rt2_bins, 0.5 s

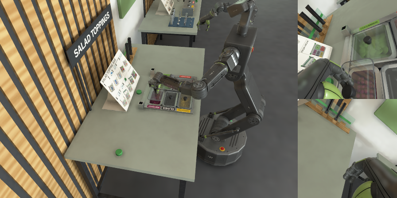R 368 -334 1103, 1 1 -100, 99 15 1, 46, tips 15 16 124, 23 77 126, 6 77 125, -10 40 66, -21 39 60. L 479 378 921, 0 0 -100, -70 72 0, 20, tips 15 -28 124, 24 -61 126, 6 -64 126, -10 -43 56, -22 -42 50. Base. Camera -99 1500 2019, 37 -63 -68, -89 -46 -5

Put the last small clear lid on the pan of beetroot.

0 128 128 128 128 128 128 132 128 128 128 128 128 128 128 128 128 128 128 128 128 128 128 127 131 128 129 128 129 241 128 128 128 128 128 128 128 128 128 128 128 128 128 128 128 128 128 128
